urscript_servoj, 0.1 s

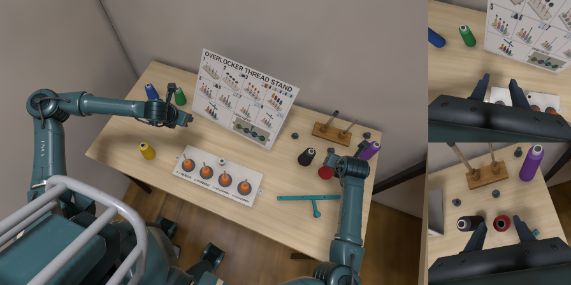R joints 74 52 -70 64 -108 66 11, 645 -425 126, 46 0 -89, 0 -100 0, 57. L joints 109 39 -104 109 -106 73 73, 531 145 217, 50 0 -86, 1 -100 0, 43. Torso joints 375. Base. Camera 181 -207 963, 37 24 -90, 46 -88 -5
servoj([1.2962, 0.9036, -1.2169, 1.1240, -1.8774, 1.1453, 0.1994]) # right
rq_move(122) # right
servoj([1.9016, 0.6848, -1.8223, 1.8944, -1.8449, 1.2738, 1.2815]) # left
rq_move(155) # left
set_torso([0.375])
set_base([0.000, 0.000, 0.0000])

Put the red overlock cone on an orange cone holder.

servoj([1.2536, 0.9037, -1.2238, 1.1258, -1.8899, 1.0981, 0.2162]) # right
